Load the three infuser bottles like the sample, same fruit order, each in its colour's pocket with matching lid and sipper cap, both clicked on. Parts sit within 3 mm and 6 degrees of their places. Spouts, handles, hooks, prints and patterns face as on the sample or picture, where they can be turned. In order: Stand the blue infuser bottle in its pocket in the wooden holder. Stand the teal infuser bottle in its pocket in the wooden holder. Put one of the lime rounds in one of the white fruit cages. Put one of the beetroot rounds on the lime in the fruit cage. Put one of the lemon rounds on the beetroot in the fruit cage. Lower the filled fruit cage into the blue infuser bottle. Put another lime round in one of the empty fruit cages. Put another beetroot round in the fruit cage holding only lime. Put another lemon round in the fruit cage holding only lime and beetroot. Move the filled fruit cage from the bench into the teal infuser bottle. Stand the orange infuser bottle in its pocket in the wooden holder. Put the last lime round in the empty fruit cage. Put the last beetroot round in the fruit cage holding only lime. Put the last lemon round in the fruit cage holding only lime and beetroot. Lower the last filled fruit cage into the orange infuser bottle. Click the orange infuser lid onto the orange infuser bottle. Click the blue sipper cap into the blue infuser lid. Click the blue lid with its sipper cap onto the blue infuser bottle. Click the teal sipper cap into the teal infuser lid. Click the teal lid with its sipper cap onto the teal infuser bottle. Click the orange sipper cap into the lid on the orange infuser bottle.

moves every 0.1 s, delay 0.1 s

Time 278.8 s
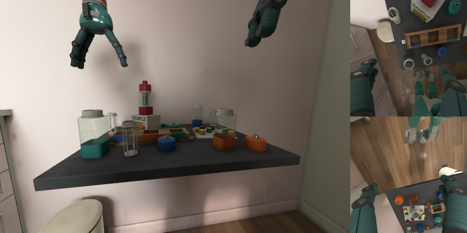C508 R544477286500600500400500507126t500425646i512574647m488574647e615434271 L444470346500600500600500493126t500575645i512426647m488426647e401425285 E504508

hold
R500497500 L500497500
R500490499e499502506 L500489499501500500500e497502503
R500482499501500500500e498500509 L500480499e496500505
R499476499e497492506 L499473499501500500500e498493504
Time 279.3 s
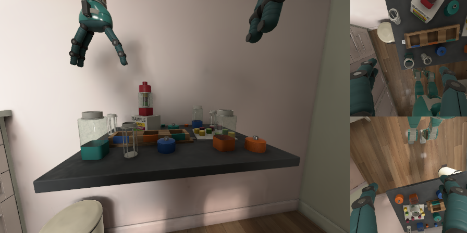C508 R544475286500600500400500506126t500425646i512574647m488574647e615435271 L444467345500600501600500493126t500575645i512426647m488426647e401426286 E504508

R499471499501500500500e496487503 L500469499e502487502
R500472499501500500500e497484499 L500471498501500500500e504483500
R500479499e498485497 L500478499e503484498
R500481499e498485496 L500480499e504484498
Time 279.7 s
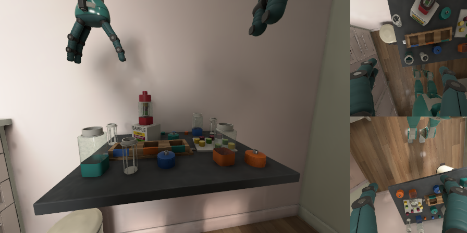C508 R544477284500600502400500507126t500425646i512574647m488574647e614443271 L444468343500600502600500493126t500575645i512426647m488426647e402434285 E504508

R500477500501500500500e497481493 L500476500e506480496
R500479500e497482492 L500479500e508481495
R500483500e497486492 L501484500e509484495
R500487501499500500500e496490492 L501489501e511488496
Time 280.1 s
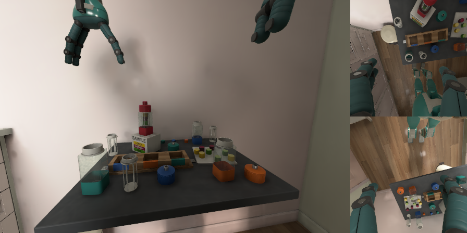C508 R543481281500600503400500507126t500425646i512574647m488574647e611449266 L442472340501600502600499493126t500575645i512426647m488426647e403440280 E504508

R500492502498500500500e496493490 L500495503499500500500e513490495
R500501503498500500500e497502496 L500505504498500500500e511499500
R500505503498500500500e498507502 L500509503e505505503
L500507502499500501500e500506504
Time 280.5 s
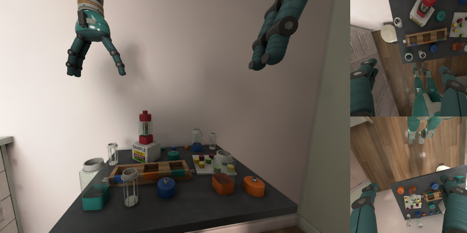C508 R543491282500600500400500507126t500425646i512574647m488574647e610458263 L443483342501600500600499493126t500575645i512426647m488426647e408448280 E504508

hold
hold
E500501
L500498500 E500517
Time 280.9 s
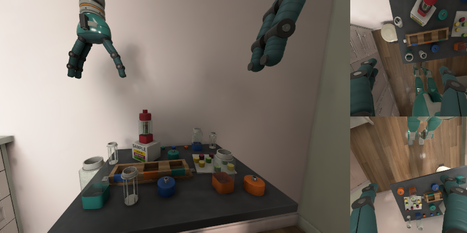C508 R545488277500600499400500507126t500425646i512574647m488574647e612457259 L445481337500600500600500493126t500575645i512426647m488426647e410446276 E504508

E500544
E500573
E500588
E500580
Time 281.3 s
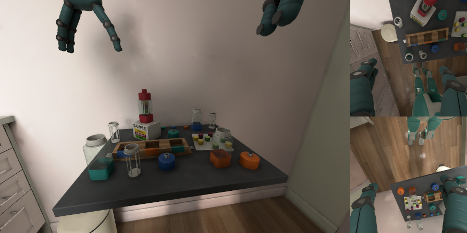C516 R542483282500600499400500508126t500425646i512574647m488574647e609452262 L443476343500600500600500491126t500575645i512426647m488426647e408441282 E504519

E500554
hold
hold
hold
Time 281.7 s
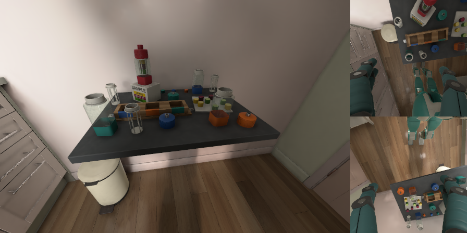C532 R543479281500600499400500506126t500425646i512574647m488574647e609448263 L442472341500600500600500493126t500575645i512426647m488426647e408437279 E504533

hold
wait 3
L501500500500500499500
L502501499500500498500
L505503499499500497500
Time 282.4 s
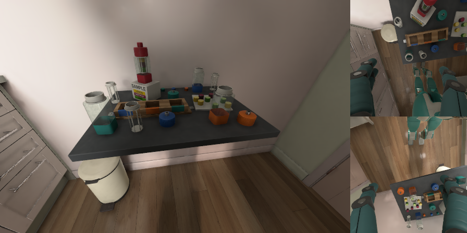C533 R543479281500600500400500506126t500425646i512574647m488574647e609448263 L442471341501600500600499493126t500575645i512426647m488426647e408437279 E504533

L508504498499501495500
L511506498498501493500
L513506497498501491500
L516507496498501489500
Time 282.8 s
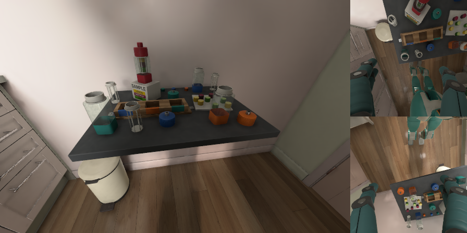C533 R543479281500600500400500506126t500425646i512574647m488574647e609448263 L446473340508600498599492492126t500575645i512426647m488426647e407439279 E504533

L518507495497500487500
L521507494496500485500e493508499
L523505492496500484500
L524502491496500482500
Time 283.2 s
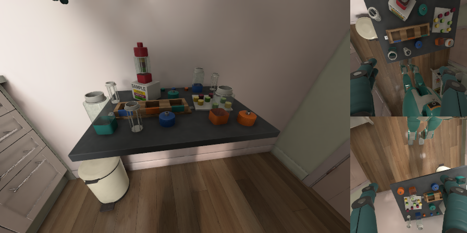C533 R543479281500600500400500506126t500425646i512574647m488574647e609448263 L454476338526596493596473493126t500575645i512426647m488426647e404443279 E504533

L525501490494499480500
L526497489493498479500
L526493488492497478500
L524488488491496477500e488514496
